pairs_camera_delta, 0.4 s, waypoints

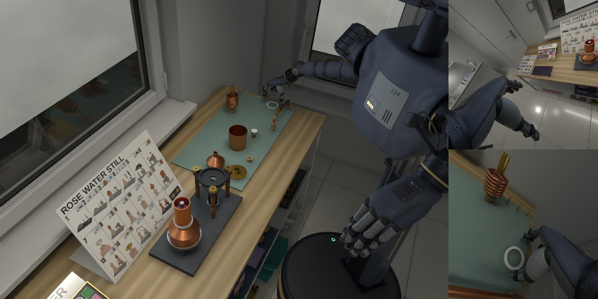R 239 -248 1827, -2 75 66, -78 -42 45, 67, tips 15 6 124, 24 88 126, 6 88 125, -10 40 66, -21 39 60. L 272 147 679, -1 74 67, 94 -21 26, 96, tips 15 12 123, 21 -106 124, 4 -106 125, -13 -107 122, -28 -104 102. Base. Camera 1077, 2 -75 -66

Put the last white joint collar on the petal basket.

R: position x=-1 y=+23 z=+21 rotation rx=+0.0 ry=+0.0 rz=-0.1 grip=-1 thumb thumb_x=+0 thumb_y=+0 thumb_z=+0 index index_x=+0 index_y=+0 index_z=+0 middle middle_x=+0 middle_y=+0 middle_z=+0 ring ring_x=+0 ring_y=+0 ring_z=+0 little little_x=+0 little_y=+0 little_z=+0 | L: position x=+0 y=+0 z=+0 | base forward=+0 left=+0 turn_left=+0.0
